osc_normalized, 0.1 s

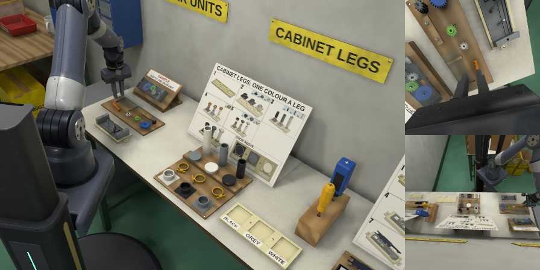R 525 -7 85, -1 0 -100, -69 72 0, 20. Base. Camera -692 -472 877, 78 7 -62, 12 -99 4

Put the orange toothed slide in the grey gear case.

[-0.006, 0.006, -0.020, 0.000, 0.000, -0.007, 0.63, 0.000, 0.000, 0.000]
